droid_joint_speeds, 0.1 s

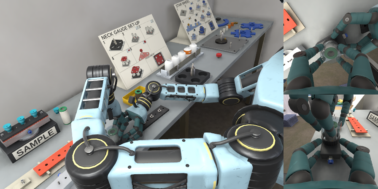R joints 43 0 -44 66 -91 59 -157, 506 175 37, -4 94 -34, 100 4 0, 41, tips 19 -29 131, 19 29 131, -19 32 132, -19 -33 132. L joints 89 47 -85 95 -91 95 -70, 503 214 85, -1 1 -100, -48 -88 0, 33, tips 19 24 130, 19 -24 130, -19 -22 130, -19 22 130. Torso joints 645. Base. Camera 28 540 608, 58 -60 -56, -76 -65 -9

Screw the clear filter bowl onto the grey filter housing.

[0.00, 0.00, 0.00, 0.00, 0.00, 0.00, 0.00, 0.63, 0.000, 0.000, 0.000, 0.000, 0.000, 0.000, 0.000, 0.000, 0.000, 0.000, 0.000, 0.000, -0.01, -0.01, 0.01, 0.01, -0.04, 0.02, -1.96, 0.84, 0.000, 0.000, 0.000, 0.000, 0.000, 0.000, 0.000, 0.000, 0.000, 0.000, 0.000, 0.000, 0.000, 0.000, 0.000, 0.00]
